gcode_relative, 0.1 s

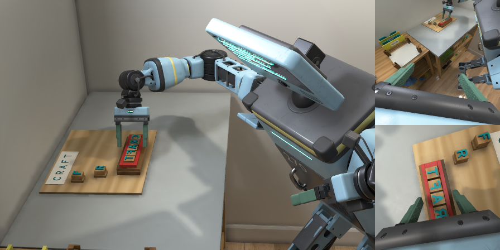R 418 -520 67, 23 36 -90, 84 -55 0, 74. L 352 310 331, 18 -76 -62, -97 -3 -24, 110. Base. Camera 1004 1005 993, -41 -78 -47, -88 48 -4

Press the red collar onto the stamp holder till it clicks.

T1 G91 G1 X-2.7 Y-1.8 Z20.1
